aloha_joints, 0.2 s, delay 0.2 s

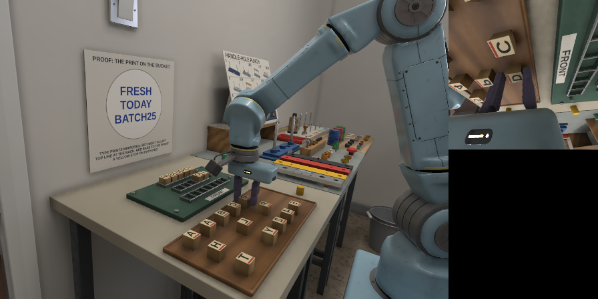R joints -27 15 -9 120 -11 52 92, 437 134 30, 0 0 -100, 100 0 0, 31. Torso joints 331. Camera 170 663 291, 50 -83 -25, -84 -53 8
[-0.473, 0.269, -0.154, 2.091, -0.186, 0.915, 1.614, 0.43, 0.331]

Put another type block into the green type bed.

[-0.474, 0.265, -0.155, 2.088, -0.190, 0.924, 1.612, 0.29, 0.332]
